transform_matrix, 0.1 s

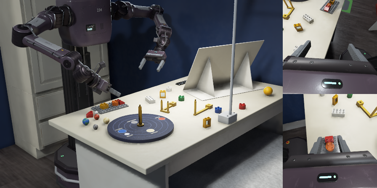R 523 -180 71, 13 79 -60, 99 -16 0, 44. L 407 167 112, 21 -79 -57, -97 -26 0, 110. Base. Camera 1842 -1196 604, -71 64 -31, 68 74 -3
right matrix: 0.096 0.987 0.126 0.523 0.596 -0.158 0.788 -0.180 0.798 0.000 -0.603 0.071; gripper: 0.044
left matrix: 0.145 -0.966 0.212 0.407 -0.554 -0.257 -0.791 0.167 0.819 -0.003 -0.573 0.112; gripper: 0.110
base: 0.000 0.000 0.000

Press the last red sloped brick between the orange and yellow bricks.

right matrix: 0.164 0.965 0.203 0.524 0.609 -0.261 0.749 -0.231 0.776 0.000 -0.631 0.076; gripper: 0.041
left matrix: 0.146 -0.966 0.212 0.407 -0.556 -0.258 -0.791 0.166 0.818 -0.002 -0.575 0.112
